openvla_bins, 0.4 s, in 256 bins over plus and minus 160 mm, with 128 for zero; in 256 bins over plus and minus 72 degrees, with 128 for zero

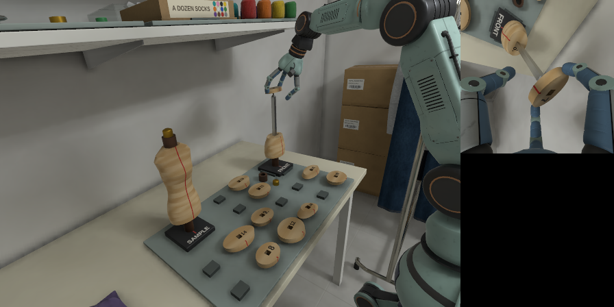R 195 -254 970, -28 70 66, -72 -61 33, 85, tips 0 -46 147, 47 23 147, -47 23 147. Base. Camera 569, -10 -90 -41

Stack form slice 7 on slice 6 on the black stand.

130 149 138 131 126 131 126 128 128 128 128 128 128 128 128 128 128 128 128
